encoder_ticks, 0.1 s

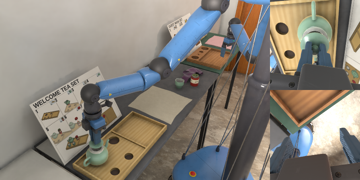R joints 24 0 114 0 -112 -24, 401 -361 121, 4 -2 -100, 0 -100 2, 94. L joints 93 44 51 0 -94 8, 53 813 139, 0 0 -100, 98 18 0, 14. Torso joints 746. Base. Camera -683 1070 863, 72 -44 -54, -51 -86 1
2324,2050,3347,2047,776,1771,94,3101,2547,2624,2048,973,2135,14,746,0,0,2048

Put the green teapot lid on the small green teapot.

2324,2050,3347,2047,776,1771,94,3101,2550,2608,2048,987,2135,8,746,0,0,2048
